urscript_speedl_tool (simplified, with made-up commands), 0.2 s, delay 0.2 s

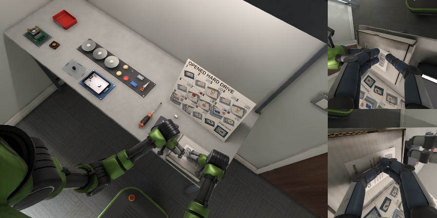R 190 1104 240, -53 74 42, -59 -68 45, 0, tips 0 1 142, 12 5 146, -12 5 147. L 119 1066 247, 48 81 -34, -66 59 47, 13, tips 0 16 145, 12 -14 146, -12 -14 147. Base. Camera 2034, 4 91 42, 100 -5 0

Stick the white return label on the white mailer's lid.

right: speedl(in_tool([0.026, 0.046, 0.038, 0.00, 0.00, 0.00]), a=5)
right: rq_move(255)
right: set_thumb([0.000, 0.000, 0.000])
right: set_index([0.000, 0.000, 0.000])
right: set_middle([0.000, 0.000, 0.000])
left: speedl(in_tool([0.076, 0.019, 0.005, 0.12, -0.58, -0.63]), a=5)
left: rq_move(228)
left: set_thumb([0.000, 0.000, 0.000])
left: set_index([0.000, 0.000, 0.000])
left: set_middle([0.000, 0.000, 0.000])
set_base([0.000, 0.000, 0.00])
